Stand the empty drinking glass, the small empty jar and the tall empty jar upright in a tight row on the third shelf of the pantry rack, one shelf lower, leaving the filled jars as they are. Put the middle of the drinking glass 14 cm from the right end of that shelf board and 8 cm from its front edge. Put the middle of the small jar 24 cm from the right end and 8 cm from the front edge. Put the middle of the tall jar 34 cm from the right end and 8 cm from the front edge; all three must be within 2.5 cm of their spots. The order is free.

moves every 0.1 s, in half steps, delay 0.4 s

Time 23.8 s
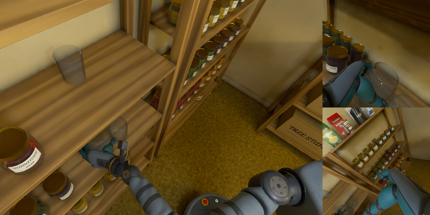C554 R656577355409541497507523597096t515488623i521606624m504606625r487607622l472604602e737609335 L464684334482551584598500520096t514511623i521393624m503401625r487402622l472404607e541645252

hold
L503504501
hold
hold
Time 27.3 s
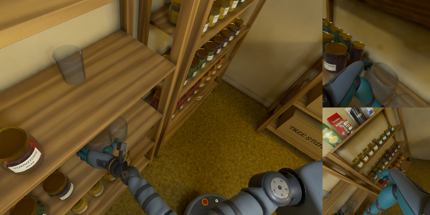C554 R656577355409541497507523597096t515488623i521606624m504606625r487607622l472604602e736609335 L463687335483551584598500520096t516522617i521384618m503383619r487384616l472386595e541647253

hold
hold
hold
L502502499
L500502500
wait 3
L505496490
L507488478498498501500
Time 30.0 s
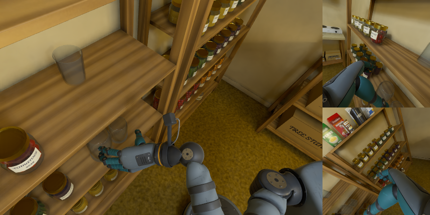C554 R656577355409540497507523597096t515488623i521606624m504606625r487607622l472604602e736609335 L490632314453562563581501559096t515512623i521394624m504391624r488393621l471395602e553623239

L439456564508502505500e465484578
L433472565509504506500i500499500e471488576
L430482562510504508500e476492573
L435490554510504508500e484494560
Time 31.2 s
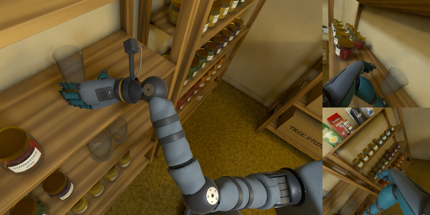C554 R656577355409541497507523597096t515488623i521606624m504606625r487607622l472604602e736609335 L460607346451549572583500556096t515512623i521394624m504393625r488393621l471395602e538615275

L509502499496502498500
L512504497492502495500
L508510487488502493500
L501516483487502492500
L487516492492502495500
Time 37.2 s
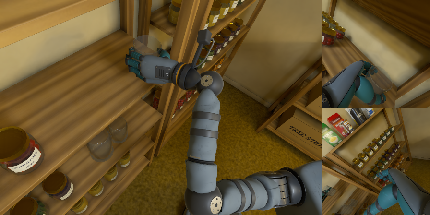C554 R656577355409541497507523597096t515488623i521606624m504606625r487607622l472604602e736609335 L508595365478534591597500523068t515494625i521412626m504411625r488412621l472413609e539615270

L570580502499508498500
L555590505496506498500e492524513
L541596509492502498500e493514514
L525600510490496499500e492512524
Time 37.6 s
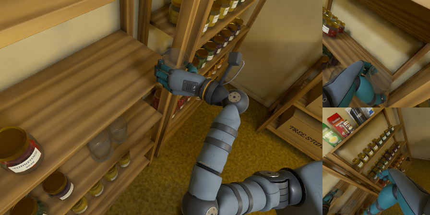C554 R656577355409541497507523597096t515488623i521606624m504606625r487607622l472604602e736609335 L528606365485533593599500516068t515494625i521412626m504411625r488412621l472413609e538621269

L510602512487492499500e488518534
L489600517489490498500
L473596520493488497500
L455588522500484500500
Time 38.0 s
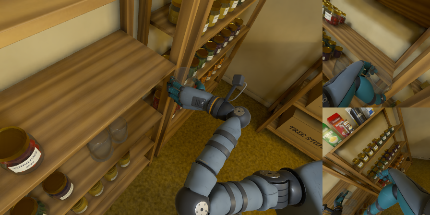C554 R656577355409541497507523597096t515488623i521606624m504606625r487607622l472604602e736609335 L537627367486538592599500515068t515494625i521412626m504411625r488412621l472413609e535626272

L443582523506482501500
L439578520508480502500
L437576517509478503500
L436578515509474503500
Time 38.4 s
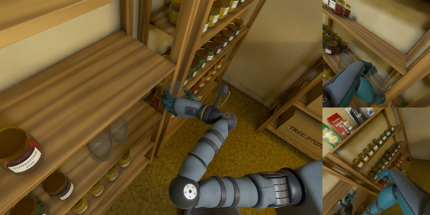C554 R656577355409541497507523597096t515488623i521606624m504606625r487607622l472604602e736609335 L531648372478542588597500524068t515494625i521412626m504411625r488412621l472413609e533636280

L438576511510470505500e531612533
L447572506508468505500e547620539
L453568502505464504500e555608545
L459558503504462502500e559586555
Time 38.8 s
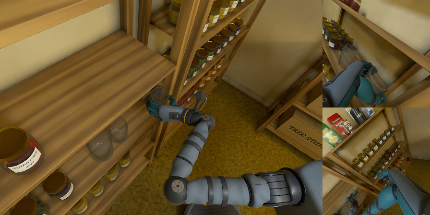C554 R656577355409541497507523597096t515488623i521606624m504606625r487607622l472604602e736609335 L516665377462536585591500541068t515494625i521412626m504411625r488412621l472413609e534657285

L464550504501464502500e559564562
L472544504500466500500e554544565
L476540504499468498500e550530566
L481532503499472498500e541518559
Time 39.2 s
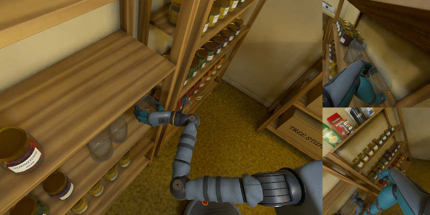C554 R656577355409541497507523597096t515488623i521606624m504606625r487607622l472604602e736609335 L504681378440531574578500563068t515494625i521412626m504411625r488412621l472413609e546680294

L488528503500480500500
L494524502500488500500
L499522498500494500500
L501518497
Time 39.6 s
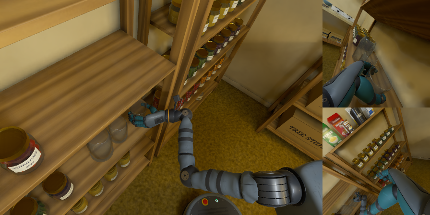C554 R656577355409541497507523597096t515488623i521606624m504606625r487607622l472604602e736609335 L497690378424532557560500580068t515494625i521412626m504411625r488412621l472413609e557688307

L502514499
L502508499
hold
hold
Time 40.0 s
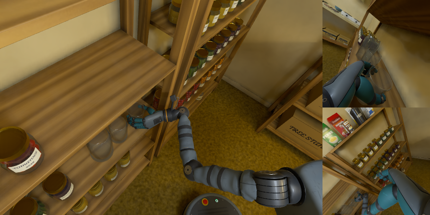C554 R656577355409541497507523597096t515488623i521606624m504606625r487607622l472604602e736609335 L496695378421532552555500583068t515494625i521412626m504411625r488412621l472413609e559688310

hold
Lt500483499i499508500m500505500r501503500
Lt500494500i500503500m500502500r500501500
Lt500501500i500499500m500499500r500499500
Lt500501500i500499500m500499500r500498500l500498500
Lt500501500i500498500m500498500r500498500l500497500
Lt500502500i500498500m500497500r500497500l500497500
Lt500506500i500494500m500494500r500493500l500496499
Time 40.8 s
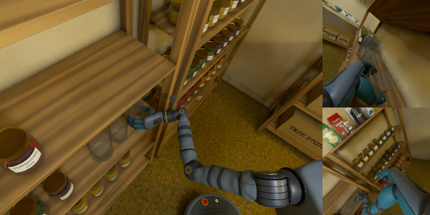C554 R656577355409541497507523597096t515488623i521606624m504606625r487607622l472604602e736609335 L496696378421532552555501583069t515495624i521411625m504410625r488411621l472413609e559689310

Lt500508500i500493500r500493500l500492497
Lt500505500i500495500
hold
hold
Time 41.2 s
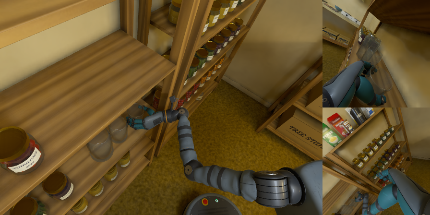C554 R656577355409540497507523597096t515488623i521606624m504606625r487607622l472604602e736609335 L496696378421532552555500583076t515498624i521408625m504406625r488407621l472409609e559689310

hold
hold
hold
L497500499
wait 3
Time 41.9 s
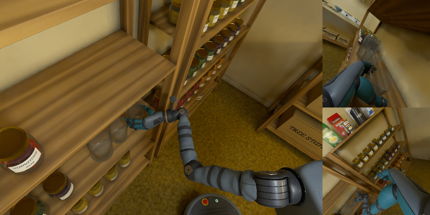C554 R656577355409540497507523597096t515488623i521606624m504606625r487607622l472604602e736609335 L496696378421532552555501583086t515504624i521403625m504403625r488402621l472402606e559689310

L510496493
L521494484499500498500e508510490
L531496475498504497500e515522479
L541500468498506494500e520530468
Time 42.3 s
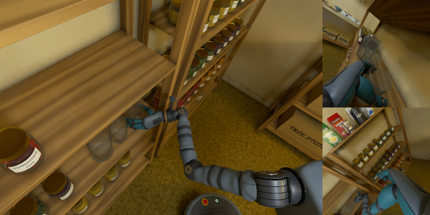C554 R656577355409541497507523597096t515488623i521606624m504606625r487607622l472604602e736609335 L495696379421532552555500583086t515504624i521403625m504403625r488402621l472402606e559688310

L552508459493510490500e525534458
L559516452490514488500e534538449
L565522446489516486500e530532440
L568524446487518484500
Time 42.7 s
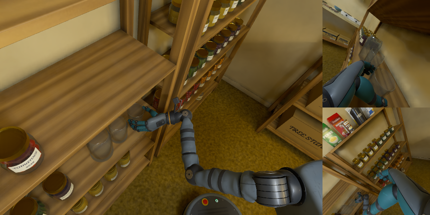C554 R656577355409540497507523597096t515488623i521606624m504606625r487607622l472604602e736609335 L502696374423535554557500582086t515504624i521403625m504403625r488402621l472402606e562693305

L559520455486520485500
L545512471487522487500
L522494498492522491500
L504478521496520498500
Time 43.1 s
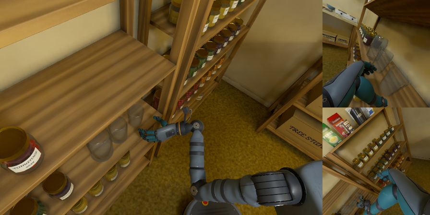C554 R657577355409540497507523597096t515488623i521606624m504606625r487607622l472604602e736609335 L517700363435548559567500574086t515503624i521403625m504403625r488402621l472402606e568700291

L507474526502516503500
L522476519508512505500
L540476510508510505500e497500507
L548476504505508504500e501500509
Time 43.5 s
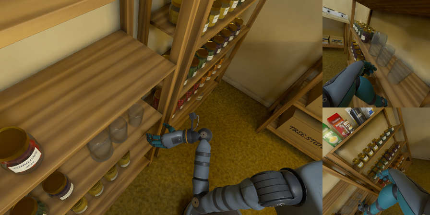C554 R657577355409540497507523597096t515488623i521606624m504606625r487607622l472604602e736609335 L523700361448556564577500563086t515503624i521403625m504403625r488402621l472402606e568700285

L537476502504506502500e503500515
L523478502
L510488501
hold
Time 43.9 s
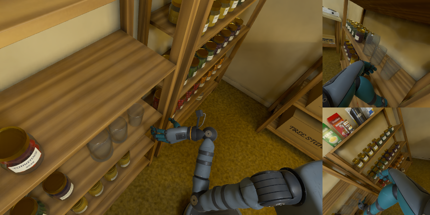C554 R657577355409540497507523597096t515488623i521606624m504606625r487607622l472604602e736609335 L531693365452552571583500556086t515503624i521403625m504403625r488402621l472402606e567700286

hold
hold
hold
hold
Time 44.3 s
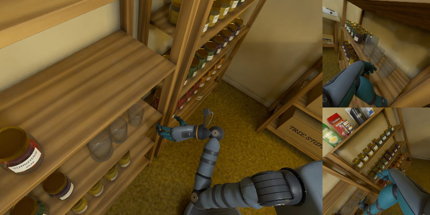C554 R657577355409540497507523597096t515488623i521606624m504606625r487607622l472604602e736609335 L534690366453551572584500555086t515503624i521403625m504403625r488402621l472402606e567700288

L499502498
hold
hold
hold
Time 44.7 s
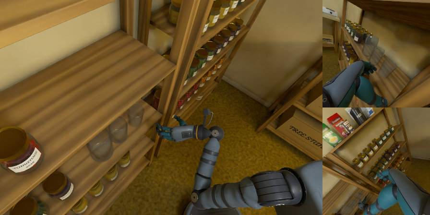C554 R657577355409540497507523597096t515488623i521606624m504606625r487607622l472604602e736609335 L534690366453551572584500554086t515503624i521403625m504403625r488402621l472402606e567700288

hold
hold
hold
hold
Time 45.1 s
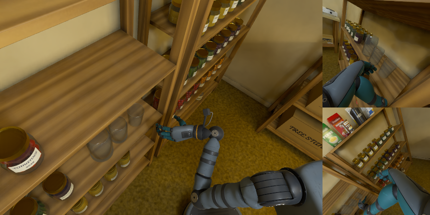C554 R657577355409540497507523597096t515488623i521606624m504606625r487607622l472604602e736609335 L533690366453551572584500554086t515503624i521403625m504403625r488402621l472402606e567700288

done
